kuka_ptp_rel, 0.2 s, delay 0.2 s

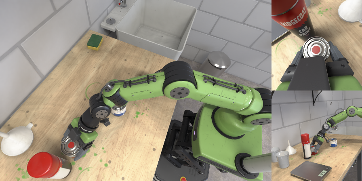R joints -18 66 7 60 -24 21 -31, 574 350 943, 29 60 -74, 90 -43 0, 78. Torso joints 250. Camera 357 382 1578, 13 -50 -86, -92 -38 8

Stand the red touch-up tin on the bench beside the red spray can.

PTP_REL {A1 -0.24, A2 -0.08, A3 -0.14, A4 0.03, A5 0.23, A6 0.02, A7 0.01}
GRIP(93.6)
